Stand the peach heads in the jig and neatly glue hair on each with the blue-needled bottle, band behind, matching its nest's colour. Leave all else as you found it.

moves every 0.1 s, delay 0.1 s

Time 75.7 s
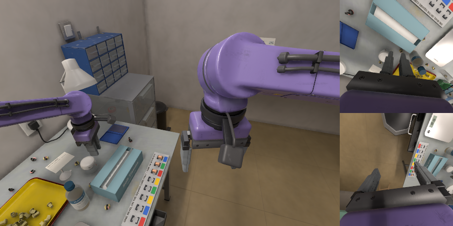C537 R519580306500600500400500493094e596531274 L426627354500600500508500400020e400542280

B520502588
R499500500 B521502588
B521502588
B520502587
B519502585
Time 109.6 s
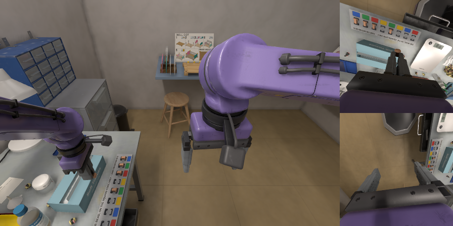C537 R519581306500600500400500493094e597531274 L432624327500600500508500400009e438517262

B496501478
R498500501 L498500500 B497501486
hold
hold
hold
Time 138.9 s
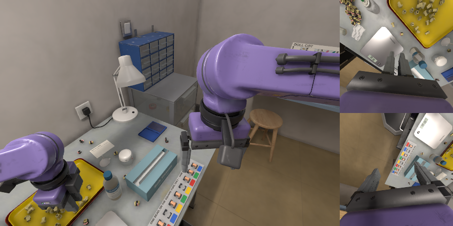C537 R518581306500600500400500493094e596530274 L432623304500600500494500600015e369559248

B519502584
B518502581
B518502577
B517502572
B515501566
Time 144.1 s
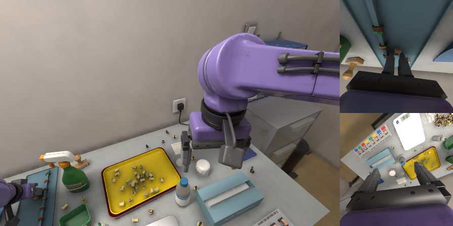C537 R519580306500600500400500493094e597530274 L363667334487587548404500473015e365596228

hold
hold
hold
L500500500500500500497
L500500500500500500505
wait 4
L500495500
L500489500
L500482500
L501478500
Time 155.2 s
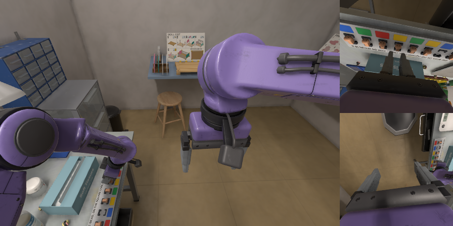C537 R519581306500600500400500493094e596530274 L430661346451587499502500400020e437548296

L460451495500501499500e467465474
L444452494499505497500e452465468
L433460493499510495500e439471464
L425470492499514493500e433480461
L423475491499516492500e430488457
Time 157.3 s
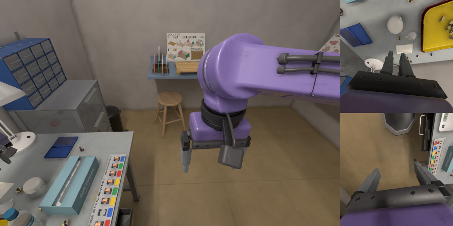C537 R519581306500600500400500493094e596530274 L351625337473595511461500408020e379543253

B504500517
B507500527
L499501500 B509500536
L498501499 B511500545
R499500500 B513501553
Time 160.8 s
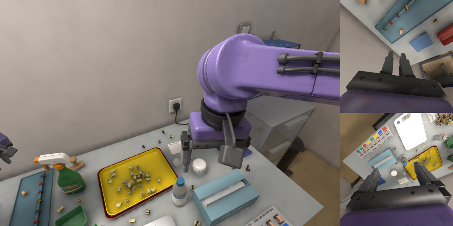C537 R519581306500600500400500493094e597530274 L351625337473595512461500408020e379543253

L482545495500498500500e490521508
L485557496
L491563497
L495566499
L498565499e496528521
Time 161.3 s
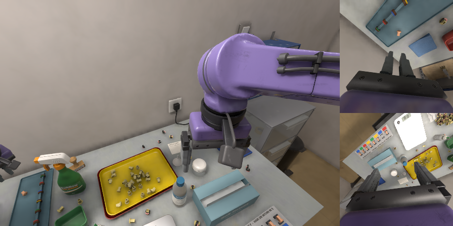C537 R519581306500600500400500493094e597530274 L346642336473596511463500407020e376550257

L499556499
L500543499
L500526500
hold
hold
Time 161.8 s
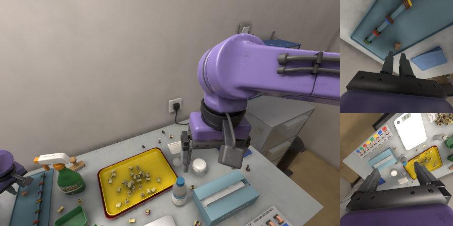C537 R519581306500600500400500493094e597530274 L345663335472596510463499407020e375559264

hold
hold
hold
L501504499
L502508499
L502511499
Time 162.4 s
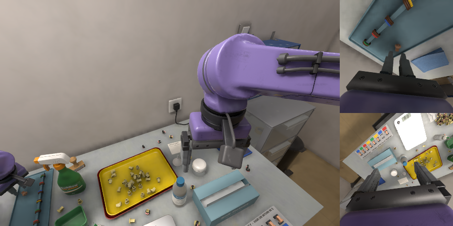C537 R519581306500600500400500493094e597530274 L345664336472595511462500407020e375560265

L501512500
L500509501
hold
hold
hold
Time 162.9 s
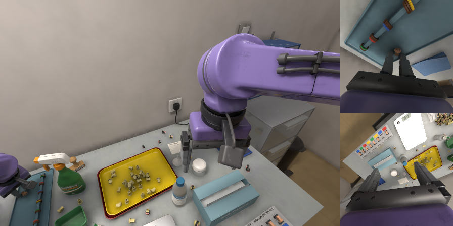C537 R519581306500600500400500493094e597530274 L345668335472595511462500407020e376561267

L500500500500501500488
hold
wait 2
L500500500500500500497
L500500500500499500505
hold
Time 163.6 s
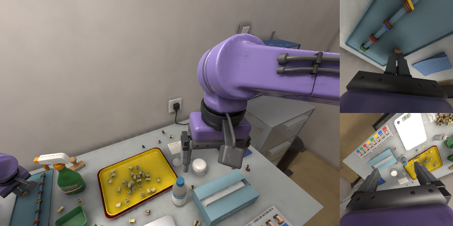C537 R519581306500600500400500493094e596530274 L345668336473596511462500408009e376562267

hold
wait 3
L500496500
L500490499
L500483500
L500478500e497491488
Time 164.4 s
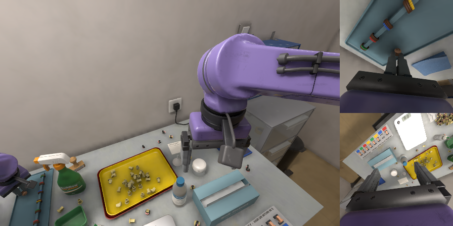C537 R519581306500600500400500493094e597530274 L345667336472595511462500407009e376561267

L501473500500501500500
L502466500500503500500
L503451502500505500500
L505437503500507500500e500476474
L508427504500510500500e500476471
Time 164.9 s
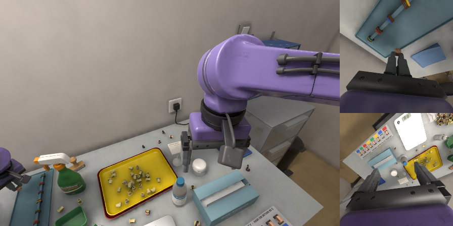C537 R519581306500600500400500493094e597530274 L346656336473595512460500408009e375556261

L513427506499516500500e500480471
L525440513499531500500e496491475
L539456520499547500500e493502480
L553466526499559499500e491510486
L563469529500564499500e492512494
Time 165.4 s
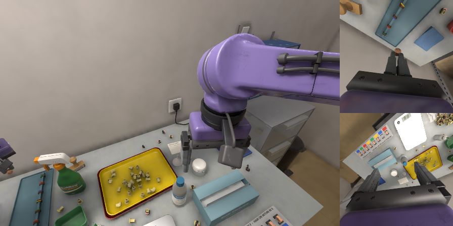C537 R519581306500600500400500493094e596530274 L352631339477596519435500424009e374550251

L569467527500562500500e496508501
L573465523501557500500
L574463516501545500500
L575461509501532499500
L573464499500513499500e515476504
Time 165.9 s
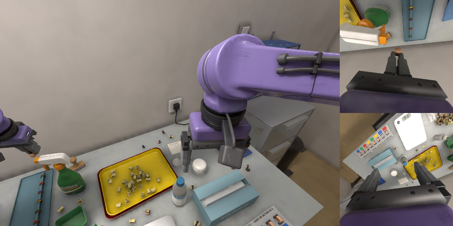C537 R519581306500600500400500493094e597530274 L378618349497596529400500493009e373552250

L571468489500495499500e521467500
L568478477500472500500e530456497
L563487468500454500500e544445495
L555497461500441500500e557439496
L547506457500435500500e569441498
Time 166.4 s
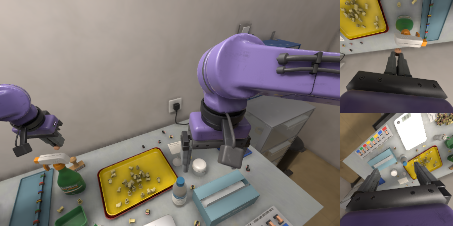C537 R519581306500600500400500493094e597530274 L406606345495595530401500484009e382538251

L540518456500432500500e576448504
L535530455500432499500e580459511
L533538454500431499500e581470516
L533540454500433499500e576480518
L529535460500443500500e563489516
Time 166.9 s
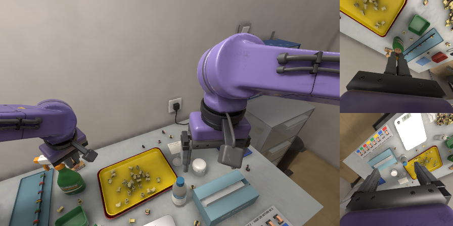C537 R519581306500600500400500493094e596530274 L423613328474595515450500413009e411518253

L523526469500456500500e545496513
L513516480500473500500
L506508490
hold
L500501499500498500500
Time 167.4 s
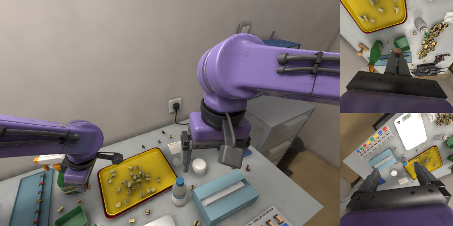C537 R519581306500600500400500493094e596530274 L431623316470595498505500400009e429515257

hold
hold
hold
B500500498
B498500492
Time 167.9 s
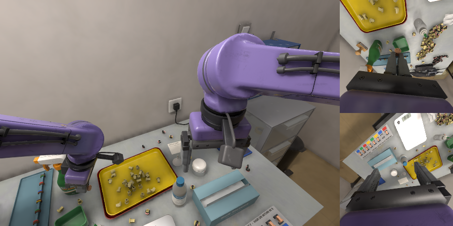C537 R519581306500600500400500493094e596530274 L431623316470595498507500400009e429515257

B496500483
L501499500 B493500473
B492500464
L502499500 B489500455
R501500499 B488501448
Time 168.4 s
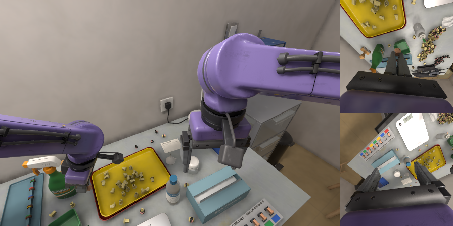C537 R519581306500600500400500493094e596530274 L431623316470595498507500400009e429515257

B486501440
B484501434
L501500500500501500500 B482501428
R501499499 B481501423
B481502418
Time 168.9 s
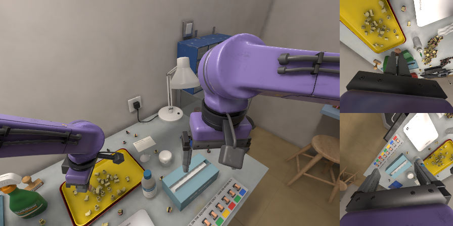C537 R519581306500600500400500493094e597530274 L432623316470595498507500400009e430515257

B480502414
B479502412
B479502413
R500500499 L500499499 B479502412
B479502412
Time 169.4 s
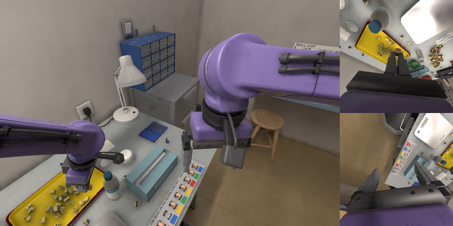C537 R519581306500600500400500493094e597530274 L432623316470595498506500400009e429515258

B479502413
B480502417
B481502420
B482502425
B484502430
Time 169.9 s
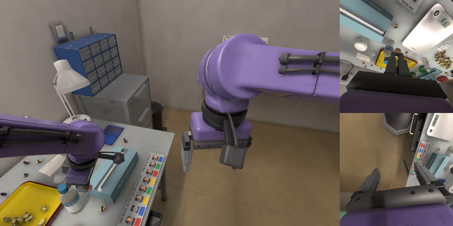C537 R519581306500600500400500493094e597531274 L432623316470595498506500400009e429515258

B485501437
B487501444
B488501451
R498500500 L499500500 B491501459
B493501468
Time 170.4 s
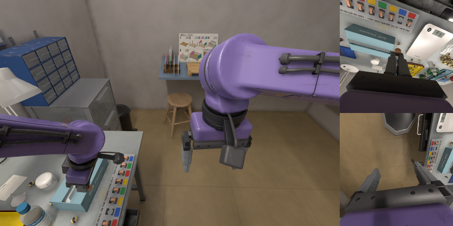C537 R519581306500600500400500493094e597531274 L432623316470595498506500400009e429515258

L498500500 B495501477
B497501486
L498500499500499500500
hold
hold
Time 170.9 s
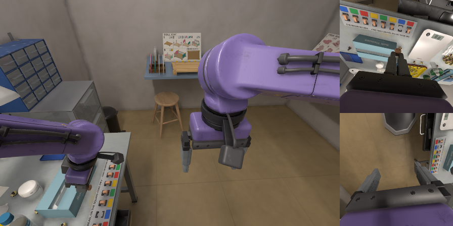C537 R519581306500600500400500493094e596530274 L431623316470595498506500400009e429515258

hold
L500500500
hold
hold
L500511499 B500500500
L499525499
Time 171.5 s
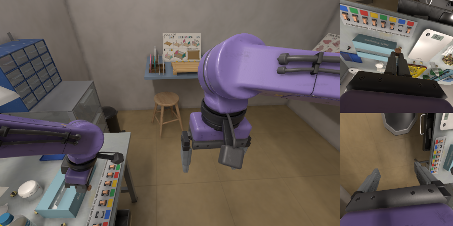C537 R519581306500600500400500493094e596530274 L431623316470595498507500400009e429515257

L499546497e511512530
L498564497500501500500e516520543
L498576496e522528552
L498579495e526535554
L498569495
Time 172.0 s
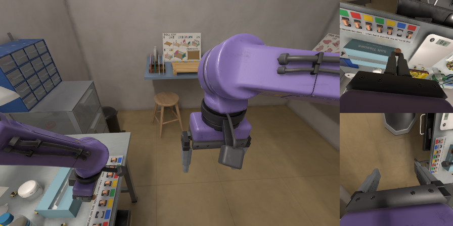C537 R519581306500600500400500493094e597530274 L431641316470595497507499400009e434520269

L499553496
L499532497
L500516499
hold
hold
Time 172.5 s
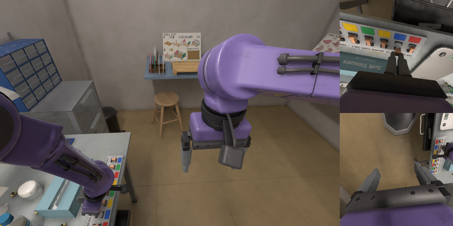C537 R519581306500600500400500493094e596530274 L430661314470595498506500400009e442531283

hold
hold
L500503500
L500507500500501501500
L499509500
L499510500
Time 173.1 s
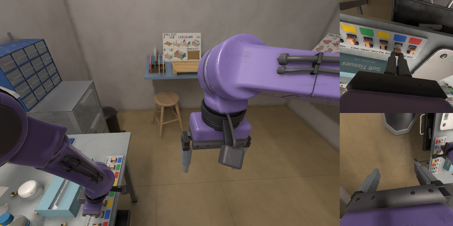C537 R519581306500600500400500493094e597530274 L430662314470595498506500400009e443532284

L500508500
L500507499
L500506499
hold
L500503500
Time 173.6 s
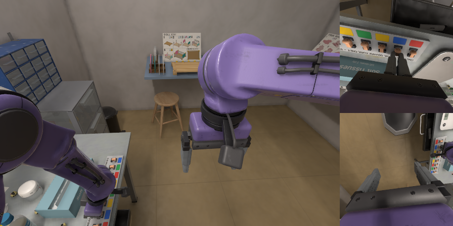C537 R519581306500600500400500493094e597530274 L430665314469595498505500400009e445534285

hold
hold
hold
L500500500500500500511
hold
hold
